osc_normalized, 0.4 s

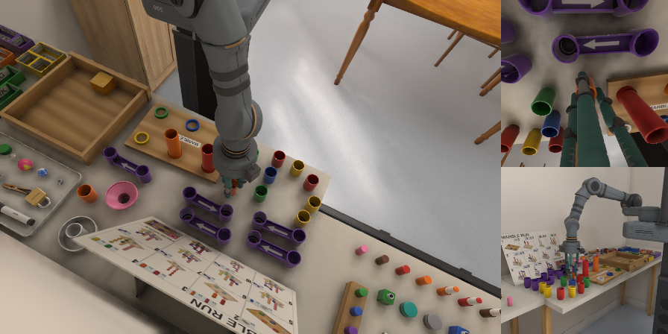R 404 289 40, 0 0 -100, 57 -82 0, 37. Base. Camera 747 394 791, -49 -9 -87, -36 93 11

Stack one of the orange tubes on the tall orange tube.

[0.003, -0.003, 0.033, 0.000, 0.000, 0.000, 0.52, 0.000, 0.000, 0.000]
